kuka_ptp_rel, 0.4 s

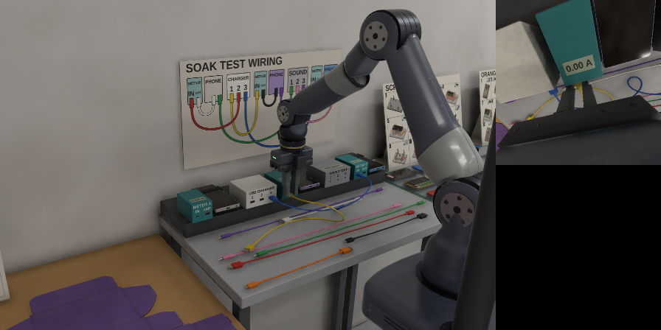R joints -6 42 81 0 56 7, 544 55 72, 0 0 -100, -1 -100 0, 16. Torso joints 524. Base. Camera -379 798 591, 78 -51 -35, -54 -84 1

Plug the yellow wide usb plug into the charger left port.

PTP_REL {A1 -3.68, A2 -4.96, A3 1.37, A4 -0.03, A5 3.64, A6 -12.01}
GRIP(40.4)
